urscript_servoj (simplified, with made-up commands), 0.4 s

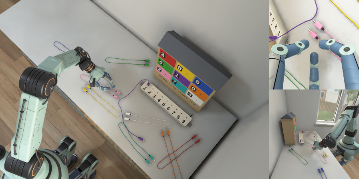R joints -16 32 96 -54 64 -46, 504 -25 51, 9 -69 -72, -8 71 -70, 22, tips 0 -20 147, 16 10 146, -17 10 147. Torso joints 166. Base. Camera 143 -432 1284, 31 21 -92, 58 -81 1
servoj([-0.2858, 0.5541, 1.6678, -0.9403, 1.1215, -0.8012])
rq_move(215)
set_thumb([0.000, -0.020, 0.147])
set_index([0.016, 0.010, 0.146])
set_middle([-0.017, 0.010, 0.147])
set_torso([0.166])
set_base([0.000, 0.000, 0.0000])

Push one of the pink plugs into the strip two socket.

servoj([-0.2173, 0.6023, 1.6822, -0.9897, 1.0472, -0.7734])
set_middle([-0.017, 0.010, 0.146])
set_base([0.000, 0.000, -0.0001])
